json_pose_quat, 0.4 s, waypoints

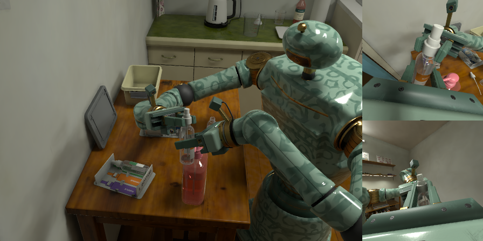R 578 23 1119, -20 88 43, 98 15 17, 25. L 589 35 1061, 58 -65 -50, -81 -53 -26, 36. Base. Camera 884 604 1618, -36 -71 -60, -90 44 1
{"right": {"position": [0.578, 0.023, 1.119], "rotation": [0.611, -0.290, -0.446, -0.586], "gripper": 0.025}, "left": {"position": [0.589, 0.035, 1.061], "rotation": [0.132, 0.727, -0.468, 0.484], "gripper": 0.036}, "base": [0.000, 0.000, 0.000]}

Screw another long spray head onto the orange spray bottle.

{"right": {"gripper": 0.021}, "left": {"position": [0.589, 0.036, 1.062], "rotation": [0.131, 0.727, -0.468, 0.485], "gripper": 0.033}}
